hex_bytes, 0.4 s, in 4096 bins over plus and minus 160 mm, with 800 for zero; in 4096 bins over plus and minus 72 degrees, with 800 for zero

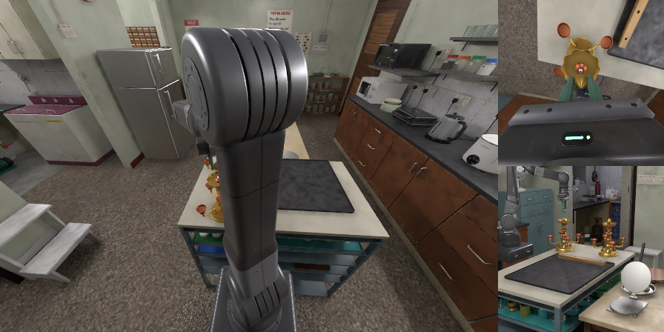R -124 395 510, 1 100 0, 96 -1 27, 25. Base. Camera 679, 0 61 79, 100 0 0

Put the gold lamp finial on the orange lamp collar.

7FB7FC9B28047F2800FDE800800800
